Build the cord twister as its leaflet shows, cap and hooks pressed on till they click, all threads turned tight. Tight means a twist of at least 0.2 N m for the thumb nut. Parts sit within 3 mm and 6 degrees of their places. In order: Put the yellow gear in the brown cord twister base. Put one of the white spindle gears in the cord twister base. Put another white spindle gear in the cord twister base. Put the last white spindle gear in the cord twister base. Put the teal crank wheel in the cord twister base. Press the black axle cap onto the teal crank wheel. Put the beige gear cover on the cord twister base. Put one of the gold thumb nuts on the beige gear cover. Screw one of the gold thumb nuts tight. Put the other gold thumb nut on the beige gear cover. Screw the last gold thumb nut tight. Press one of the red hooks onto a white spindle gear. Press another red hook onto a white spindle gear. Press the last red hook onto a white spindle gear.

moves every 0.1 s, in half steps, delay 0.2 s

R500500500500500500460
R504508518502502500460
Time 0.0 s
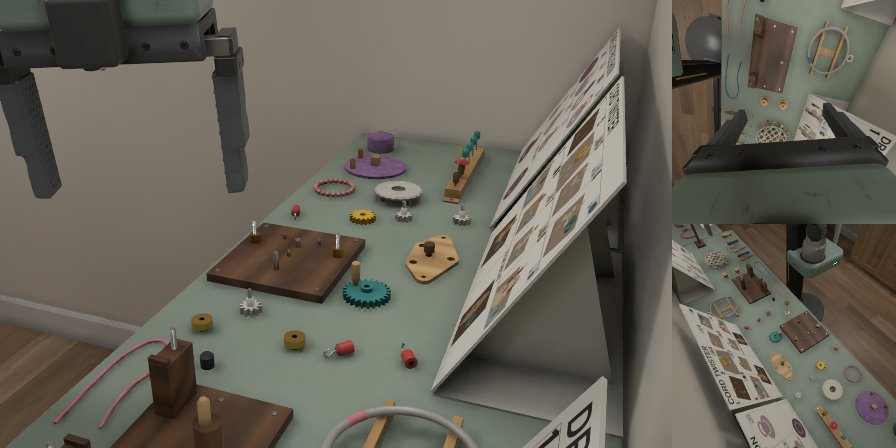C525 R471543353505600505600495497110e393488400

R512518544506506499465
R518528572509508496500
R524536589511510495500
R526540599511512495500
R527540601514512497500
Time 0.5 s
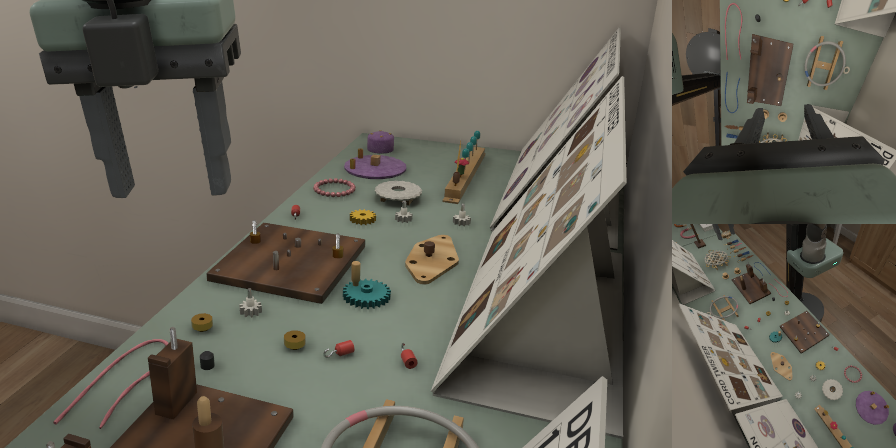C525 R475549367508599511599493491058e391487404

R525540601514512497500
R526542599513512495500
R524540599513512495500
R524540599513510495500
R527540601511510495500
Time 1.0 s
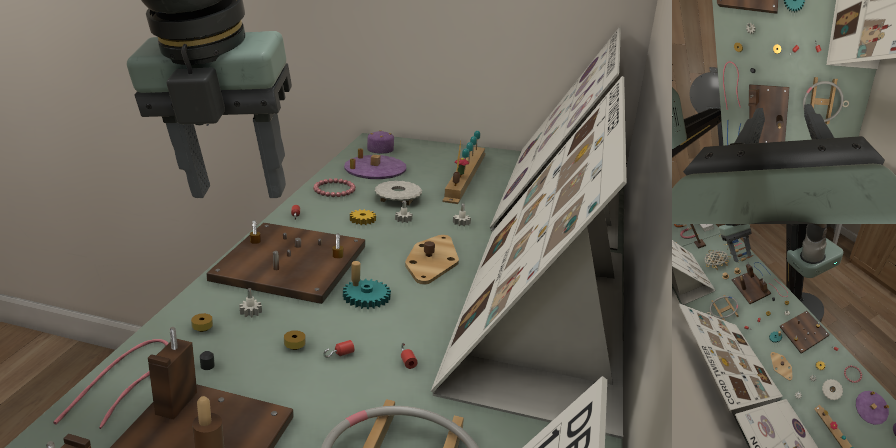C525 R482560394514597522597491478058e390486409

R527540601511512495500
R527540601513512495500
R526540599513512495500
R526540599513512495500
R524540599513512495500
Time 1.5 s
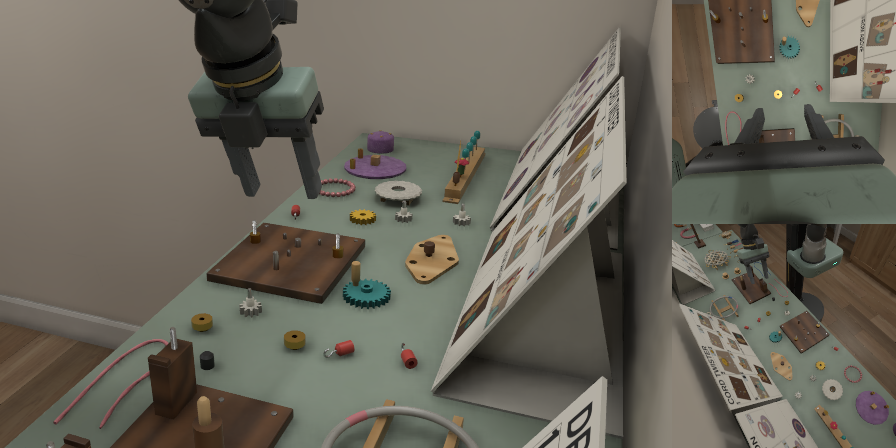C525 R489572422520593531594491467058e392487415

R526542599513512495500e522512516
R526540599513510495500
R526540597513512495500
R524540599513512495500
R524540599513512495500
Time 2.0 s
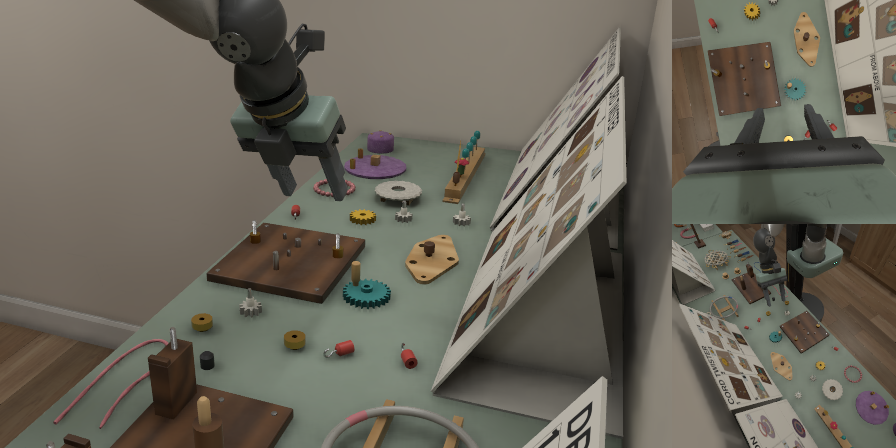C525 R496583450528588539589492455058e399491421

R526540599511512495500
R526540599511510495500
R528540598513510495500
R528540598513512495500
R526538599513512495500
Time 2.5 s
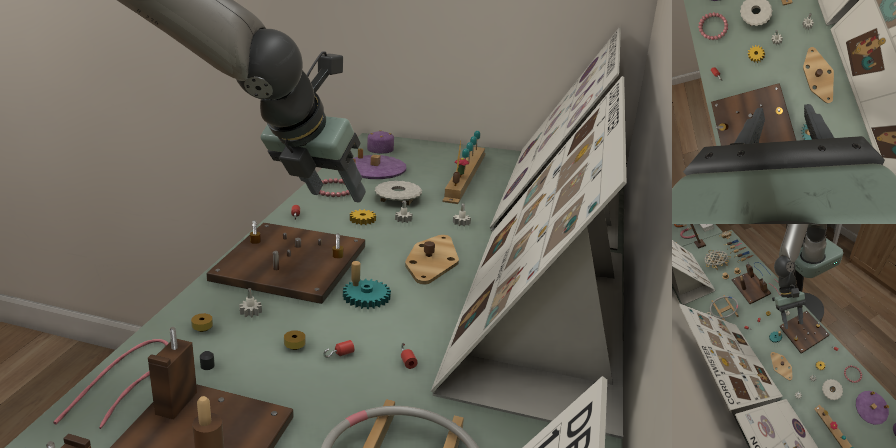C525 R503594477535582546583495445058e409498430

R524540599513512493500
R526540599513512493500
R528540598513512495500
R528540596513510495500
R521540573509508496500
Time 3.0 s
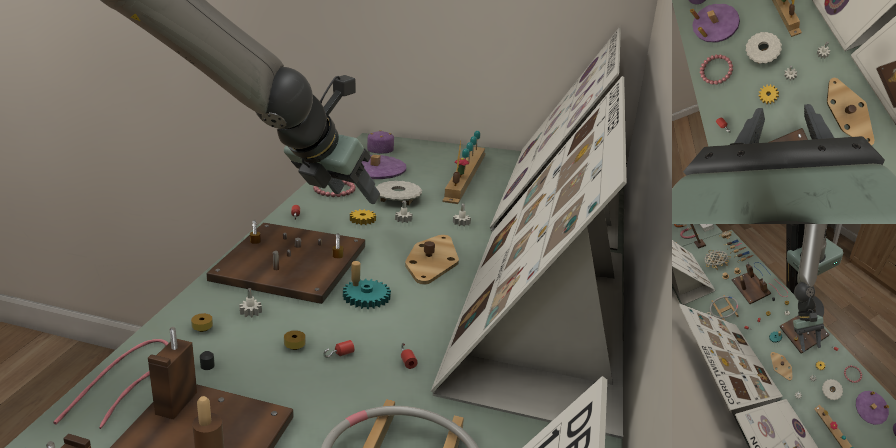C525 R510606504544574550576498435058e418510441

R512538542505506497500
R506526519
R505512503
hold
hold
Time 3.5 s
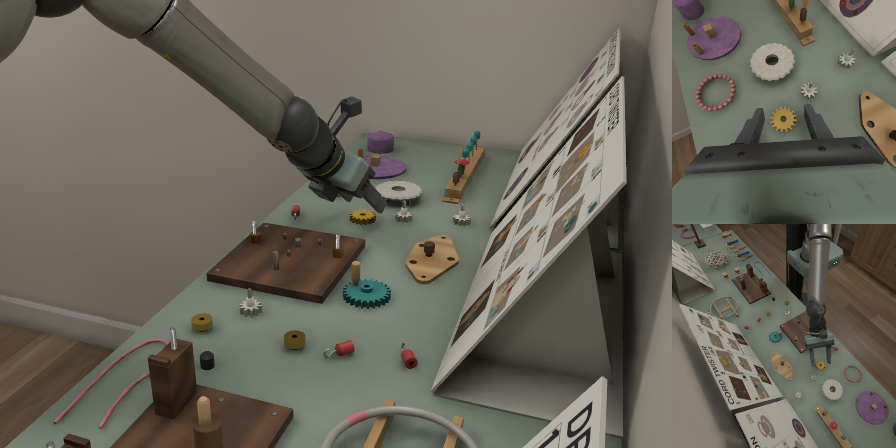C525 R513614515548571552573500432058e424518445

R500502502
R499514504
R497526507
R499524504
R500514502
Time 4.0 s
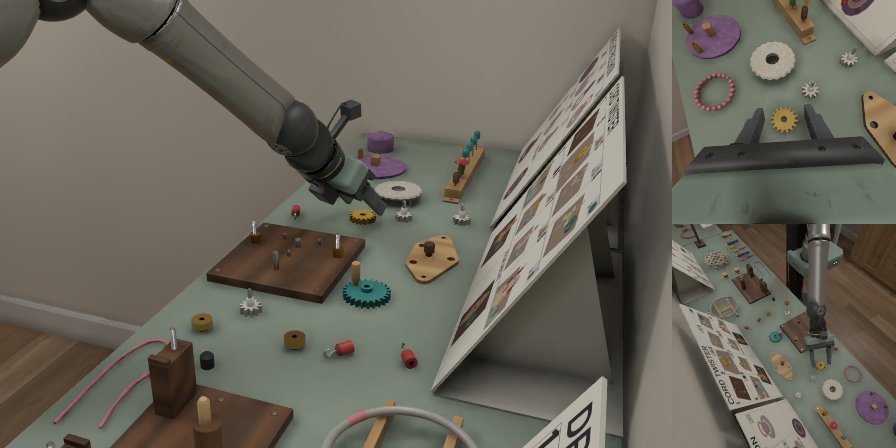C525 R513617516548571552573500432058e426520444

R500508500
R500506500
R500504500
hold
hold
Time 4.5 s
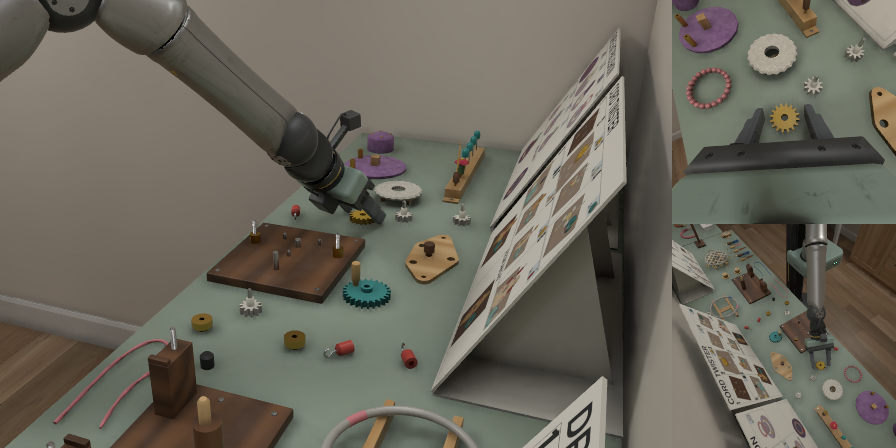C525 R513620516548571552573500432058e428522443

R500498500500500500476
hold
hold
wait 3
R494478493500504500500
R488460484500510500500
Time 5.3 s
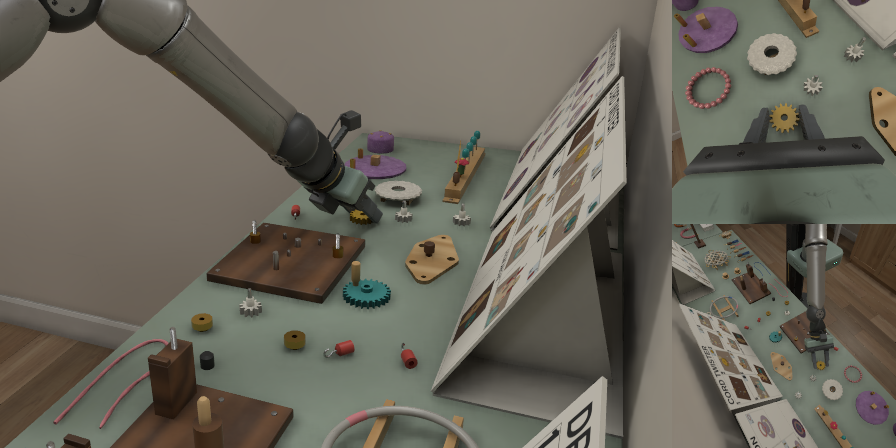C525 R513619516548571552573500432042e428522443

R476464468500520500500
R465482453500528500500
R459488444500534500500e491464441
R459488444500534500500
R458490448500532500500
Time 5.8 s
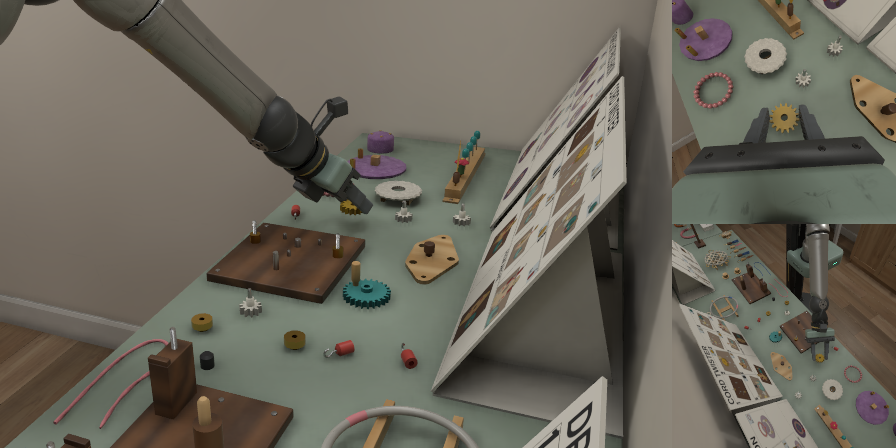C525 R507612508557571543560500420042e423512434

R459490444498532500500
R457490446498534502500
R457490446500534502500
R461494445500534500500
R464498449498532500500
